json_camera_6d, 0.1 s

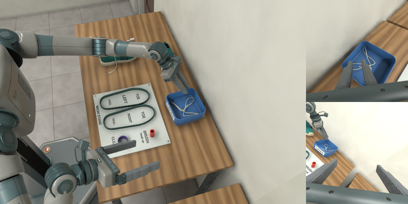R -32 170 779, 82 -14 56, 57 35 -75, 128. L 171 -67 1242, 58 66 48, -42 75 -51, 28. Base. Camera 1114, 1 -56 -83
{"right": {"position": [-0.032, 0.170, 0.779], "rotation": [0.088, -0.928, -0.363, 0.567, 0.346, -0.748], "gripper": 0.128}, "left": {"position": [0.171, -0.067, 1.242], "rotation": [0.699, -0.090, -0.709, -0.423, 0.748, -0.512], "gripper": 0.028}, "base": [0.000, 0.000, 0.000]}

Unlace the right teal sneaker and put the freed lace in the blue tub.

{"right": {"position": [-0.031, 0.170, 0.779], "rotation": [0.088, -0.928, -0.362, 0.566, 0.345, -0.748], "gripper": 0.128}, "left": {"position": [0.169, -0.072, 1.238], "rotation": [0.700, -0.089, -0.708, -0.424, 0.746, -0.513], "gripper": 0.028}, "base": [0.000, 0.000, 0.000]}
